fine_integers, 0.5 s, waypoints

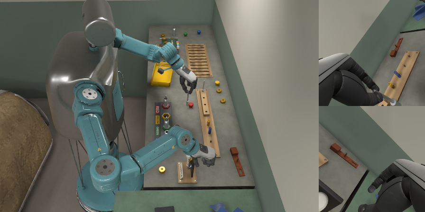R 509 -360 167, -1 0 -100, 100 0 -1, 17, tips 15 25 124, 15 69 126, 6 44 74. L 479 27 214, 8 -4 -100, -89 44 -9, 0, tips 15 -36 124, 16 -53 126, 6 -45 64. Base. Camera 339 -998 1139, 0 71 -71, 100 -1 -1
50891,-35951,16741,-22152,-22183,52,1650,1475,2486,12447,1488,6914,12585,618,4358,7412,47938,2744,21411,-16292,26254,-1147,0,1529,-3590,12404,1637,-5311,12559,637,-4468,6416,0,0,0

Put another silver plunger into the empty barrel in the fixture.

50897,-35953,16744,-22150,-22184,41,1668,1492,2478,12447,1474,6874,12577,612,4373,7439,37223,-12282,19784,-13754,27865,-1142,0,1611,-4296,12189,1751,-4563,12304,637,-4466,6399,-19,24,-1
